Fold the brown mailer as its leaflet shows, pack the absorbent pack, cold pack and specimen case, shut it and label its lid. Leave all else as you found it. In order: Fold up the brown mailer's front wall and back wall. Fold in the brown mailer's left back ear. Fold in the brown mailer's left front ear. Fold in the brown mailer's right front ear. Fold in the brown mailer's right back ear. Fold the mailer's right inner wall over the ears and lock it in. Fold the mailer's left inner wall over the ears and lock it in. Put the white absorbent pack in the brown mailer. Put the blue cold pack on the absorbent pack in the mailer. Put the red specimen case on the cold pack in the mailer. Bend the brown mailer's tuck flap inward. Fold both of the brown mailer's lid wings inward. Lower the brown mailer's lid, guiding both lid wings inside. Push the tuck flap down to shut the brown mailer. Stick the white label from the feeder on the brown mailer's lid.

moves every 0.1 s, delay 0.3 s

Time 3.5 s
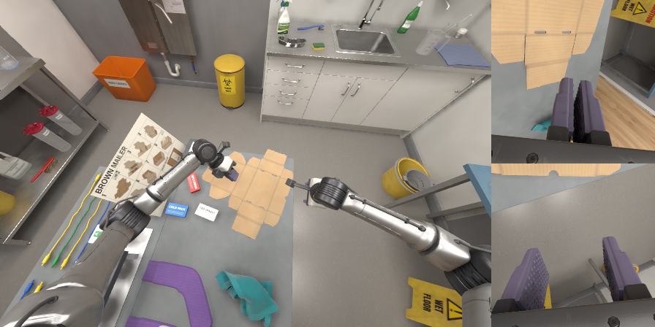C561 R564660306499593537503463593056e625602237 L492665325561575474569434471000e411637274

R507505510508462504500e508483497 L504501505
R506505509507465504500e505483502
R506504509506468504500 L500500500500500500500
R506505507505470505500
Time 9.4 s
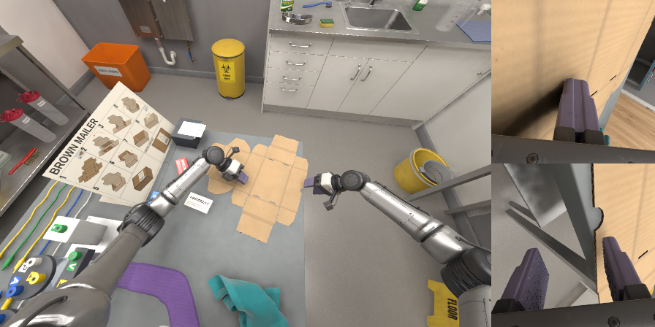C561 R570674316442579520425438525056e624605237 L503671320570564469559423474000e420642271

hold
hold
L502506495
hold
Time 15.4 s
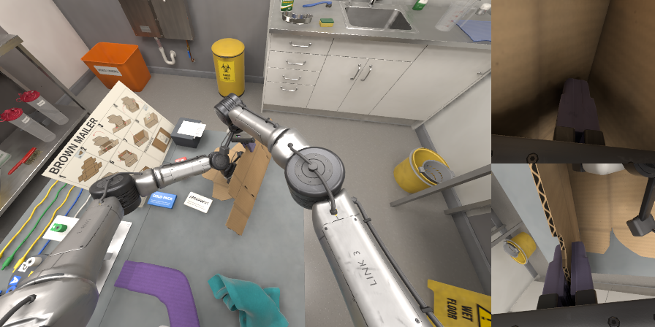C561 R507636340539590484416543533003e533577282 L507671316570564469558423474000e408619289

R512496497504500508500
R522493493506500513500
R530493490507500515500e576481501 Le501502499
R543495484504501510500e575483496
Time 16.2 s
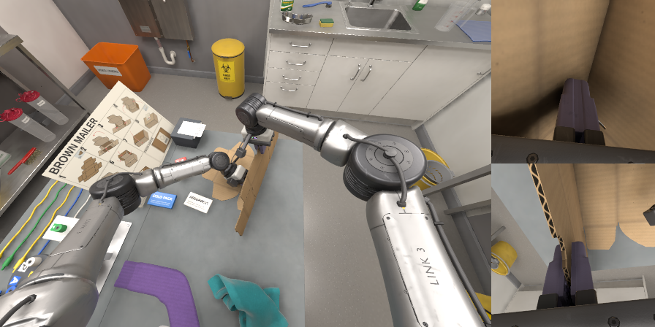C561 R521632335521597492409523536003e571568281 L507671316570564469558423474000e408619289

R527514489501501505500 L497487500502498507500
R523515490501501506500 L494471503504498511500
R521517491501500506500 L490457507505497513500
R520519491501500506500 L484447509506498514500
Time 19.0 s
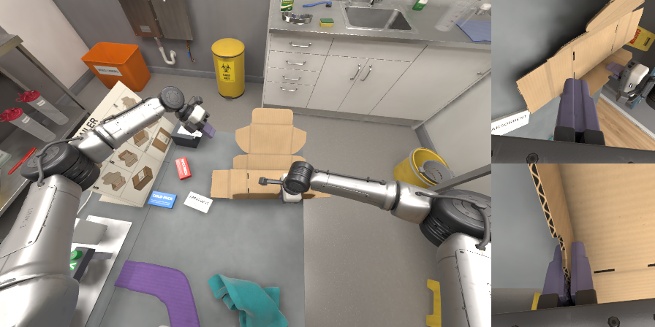C561 R536664301495600500508500600003e604589265 L470633356566573482571432482000e396593296

L514528507
L514528506
L515528506500500500500
L514528506e526509506
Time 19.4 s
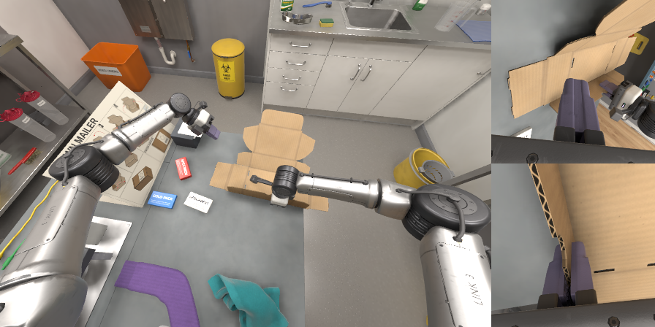C561 R531665300500600500525500597003e600590267 L474643360569571483569429483000e404599298

L514527506
L511521505
L508516502
L504508502
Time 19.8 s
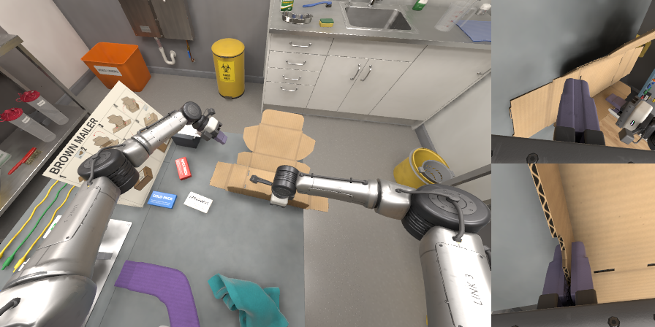C561 R531665300500600500524500597003e600590267 L480655363569571482569429483000e415603300

hold
hold
hold
hold
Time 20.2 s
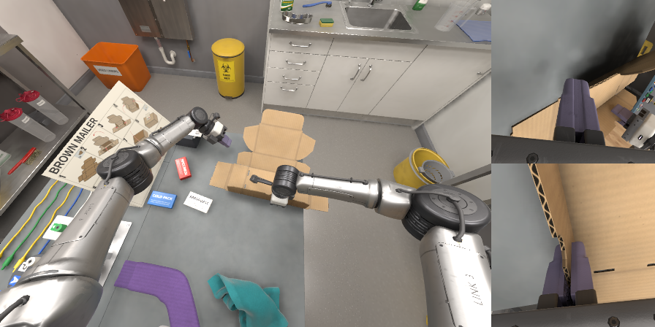C561 R531665300500600500524500597003e600590267 L483661364569571483569429483000e420605300

hold
R500500501
R499500501
hold
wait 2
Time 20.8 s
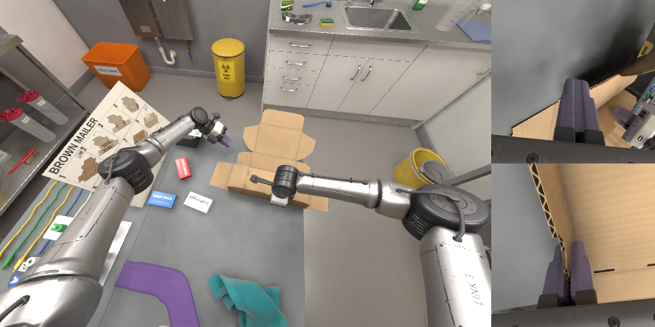C561 R531665300500600500524500597003e600590267 L483661364569571483569429483000e420605300

R500501500 L507505498
L515511495
L525518492
L529520490
L523512482
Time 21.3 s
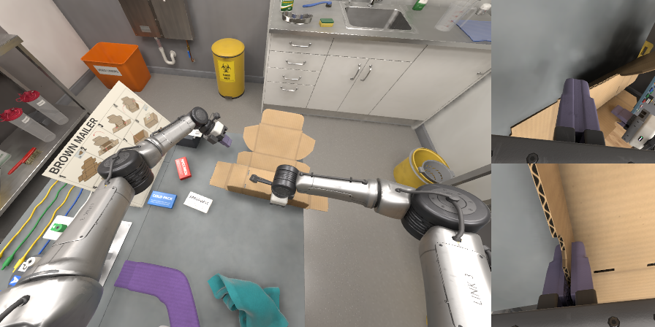C561 R531665300500600500525500597003e600590267 L485662364569571483569429483000e422606300

L513501474
L506493468e465499494
L508489466
L515492464
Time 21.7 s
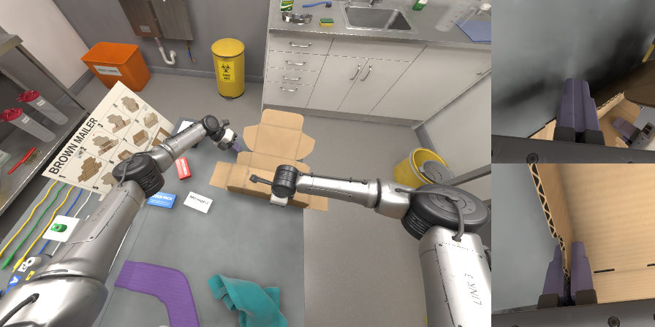C561 R531665300500600500524500597003e600590267 L495668358569571483569429483000e422610298

L522497464499501500500
L528505465494501501500
L528509472490500502500
L526509484490500503500
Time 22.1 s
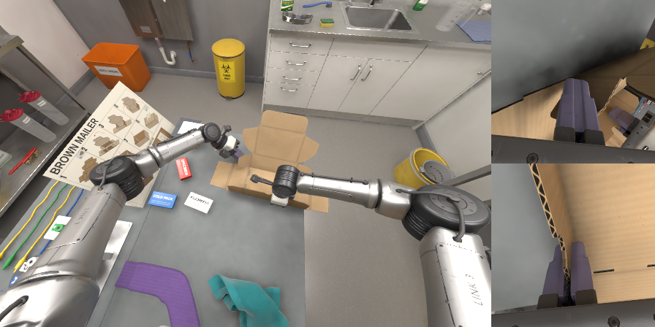C561 R531665300500600500526501597003e601590267 L498663345569571483569429483000e411609296

L527510493493500502500
L524508500496500501500e527502505
L516505502
L500498501
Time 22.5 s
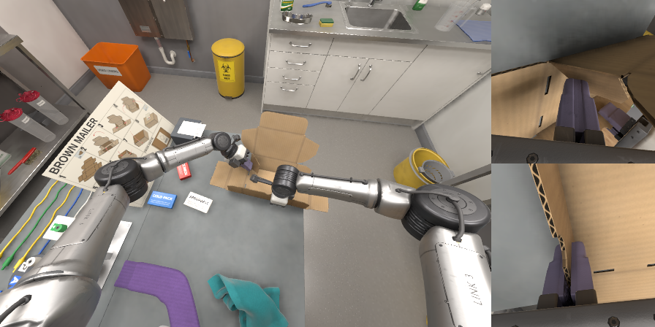C561 R531665300500600500525500597003e600590267 L510666335566570475571430491000e420612297

L486491497
L471485495
L462480493
L457475491501500500500
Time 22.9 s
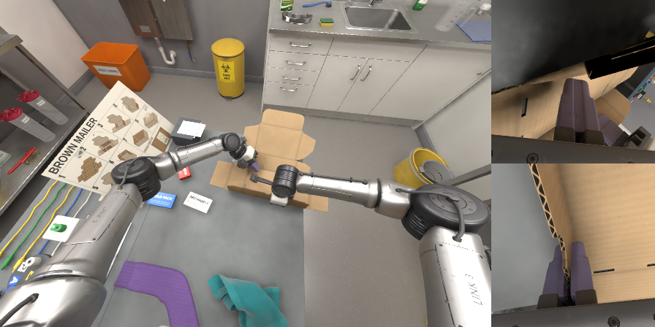C561 R531665300500600500525500597003e600590267 L514667335566570473571430493000e421611297

L456474488502501499500e451482489
L461479476506501498500e448483483
L467486462509500498500e447487477
Re498497502 L474495451508500498500e452491474
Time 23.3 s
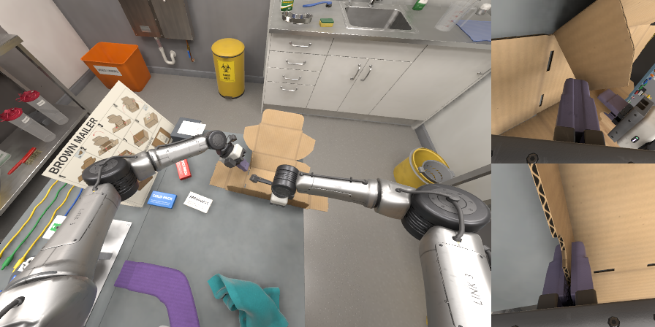C561 R531665300500600500525500597003e600590267 L498658332566570474571430492000e402605294

L478501450505500498500e461493475
L484510454
L490520461
L499530479500501500500
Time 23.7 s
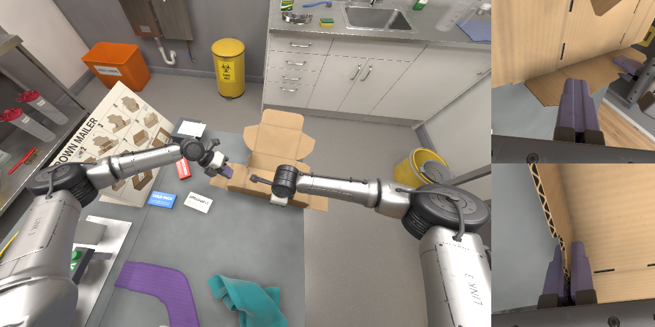C561 R531665300500600500524500597003e600589268 L484653315568571482569430484000e382600284

L507533500
L513522520
L517508531
L523500532
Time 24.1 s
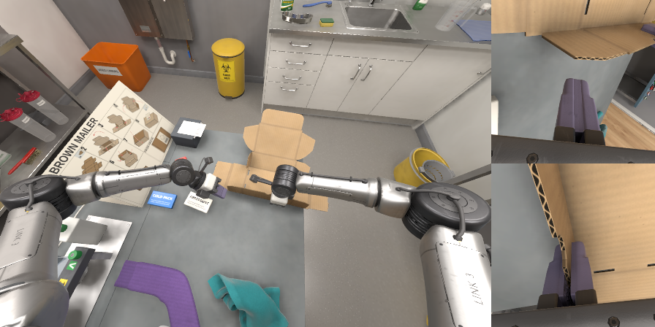C561 R531665300500600500524500597003e600589268 L481662303568571483569429483000e380605280

L529500528
L535500520e533504519
L536500514e532502517
L532499500
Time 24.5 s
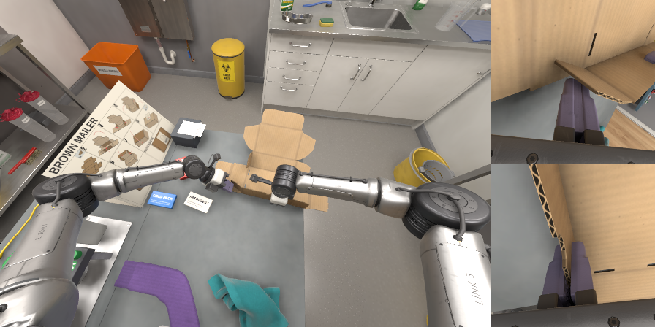C561 R531665300500600500525500597003e600589267 L490666314568571482569429483000e391609286

L526500487
L517500481
L508500484
L498496496
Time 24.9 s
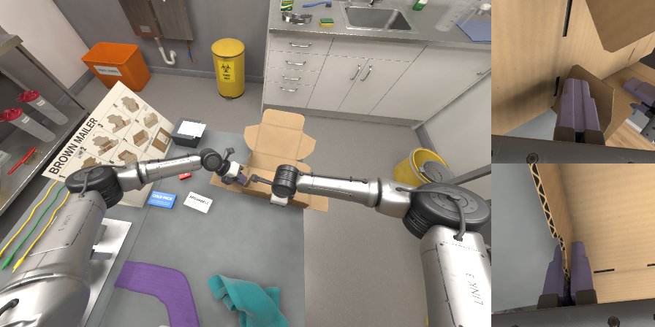C561 R531665300500600500525500597003e600589267 L503666318568571482569430483000e402610292

L491491507
L483484517
L478479522
L474476523501500503500
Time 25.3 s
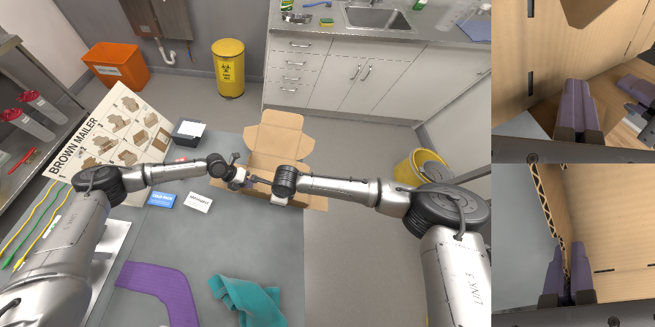C561 R531665300500600500524500597003e600589267 L506665314568571483569429483000e401609292

L475476519501500506540
L485481513503500512540e498474510
L496487507504500518540e510472516
L504491504505500521540e520474519
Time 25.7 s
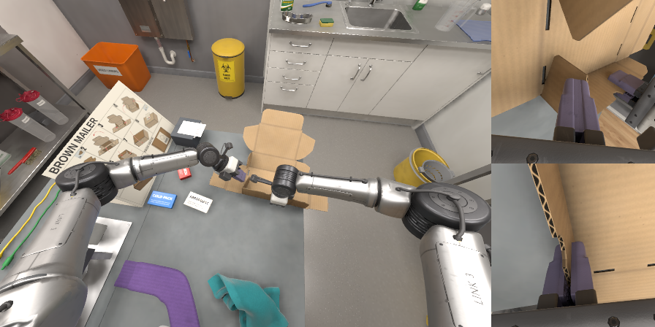C561 R531665300500600500524500597003e600589267 L496656322566573483571432482000e395603292

L507493502505500521540e524477518
L507493501505500521540
L507492501505500521533
L506494501504500518500
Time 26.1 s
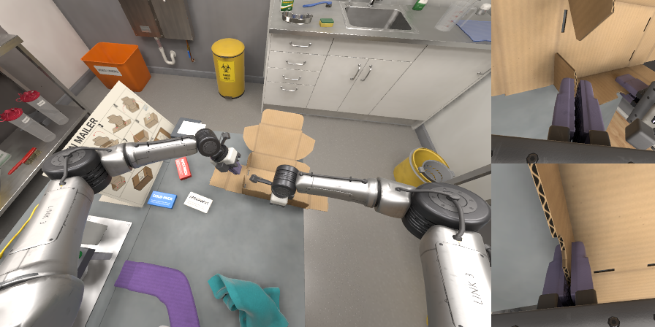C561 R531665300500600500524500597003e600589267 L495651325546588488586453479013e402592299

L505495501503500513500
hold
L501499499501500502500
hold
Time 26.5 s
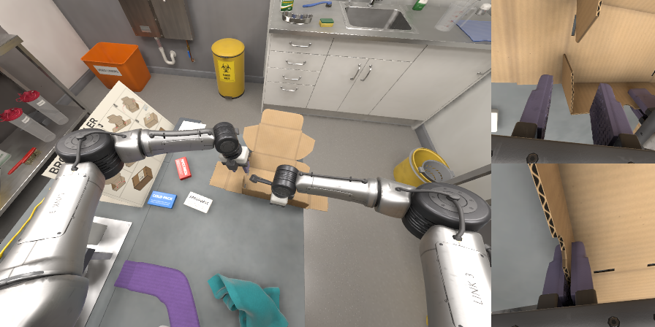C561 R531665300500600500524500597003e600589267 L497648326520598495595479477049e413585304

hold
L500500500
hold
L501502503498500501500
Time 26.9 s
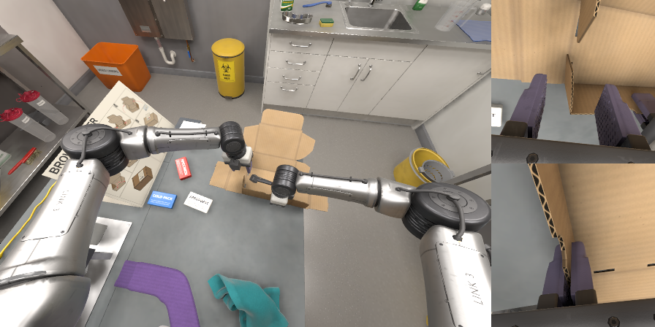C561 R531665300500600500524500597003e600589267 L498647325516599496596483477050e414585305

L503506507495501503500
L506510514491501507500
L508514520488501510500
L510517524486501511500
L511518525485502512500
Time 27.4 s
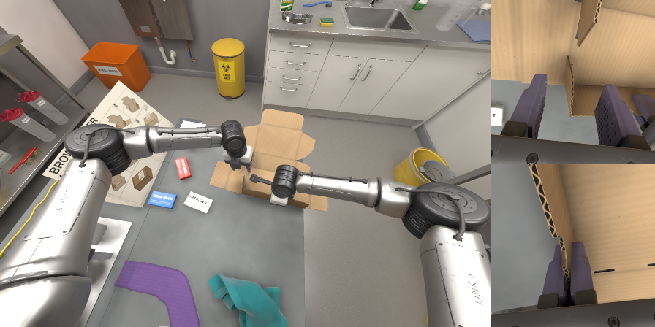C561 R531665300500600500524500597003e600589267 L499649328513599491596485476050e419586306

L509520520487502510500
L507525513490501508500
L502528506494500505500
L500526499
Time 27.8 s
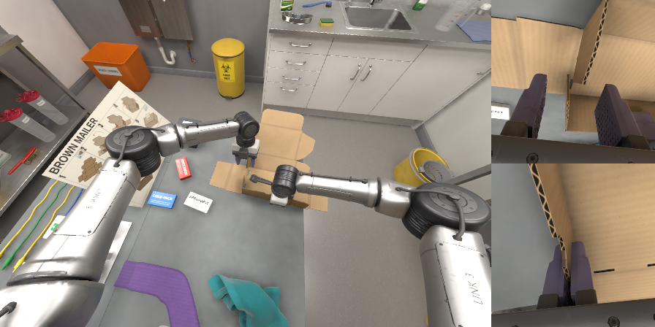C561 R531665300500600500524500597003e600589267 L503656337497595470597496476050e442591306

L498520495501500501500
L497511491503501500500e489500502
L497505488505500499500e477496504
L496503485507500499500
